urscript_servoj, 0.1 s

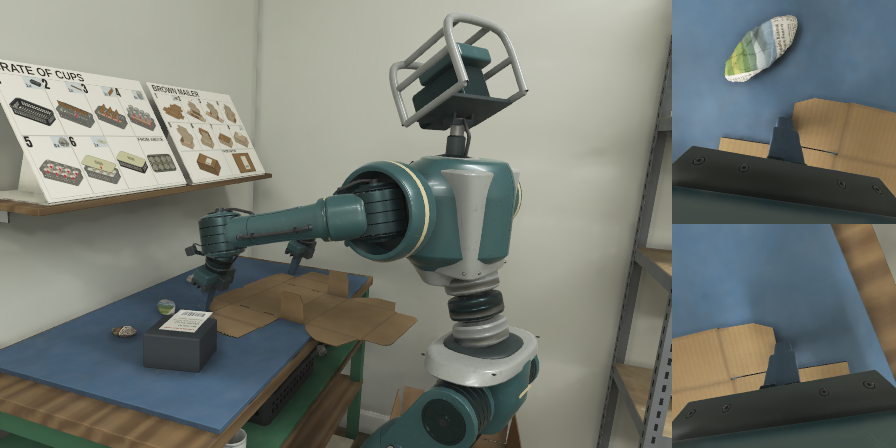R joints 65 12 -48 32 -134 66 2, 698 -215 28, 34 6 -94, 18 -98 1, 0. L joints 75 28 -93 69 -117 65 59, 618 194 27, 33 8 -94, 19 -98 -1, 0. Torso joints 362. Base. Camera -436 928 518, 63 -75 -19, -76 -65 6
servoj([1.1265, 0.2066, -0.8413, 0.5667, -2.3391, 1.1502, 0.0425]) # right
rq_move(255) # right
servoj([1.3060, 0.4965, -1.6288, 1.2098, -2.0387, 1.1377, 1.0369]) # left
rq_move(255) # left
set_torso([0.362])
set_base([0.000, 0.000, 0.0000])

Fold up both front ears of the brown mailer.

servoj([1.1326, 0.2193, -0.8424, 0.6264, -2.3343, 1.1942, 0.0721]) # right
rq_move(248) # right
servoj([1.3444, 0.4918, -1.6404, 1.2280, -2.0076, 1.1513, 1.0455]) # left
set_torso([0.363])
set_base([0.000, 0.000, -0.0003])
